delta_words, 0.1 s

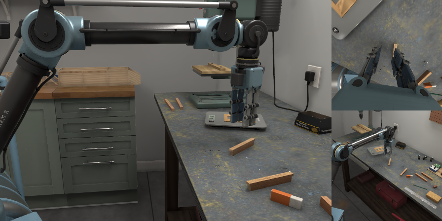R 241 270 863, 0 100 0, 52 0 -86, 38. Camera 354, 0 28 96, 100 0 0

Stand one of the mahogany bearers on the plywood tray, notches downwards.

R left 8 down 13 near 43 ccw 9
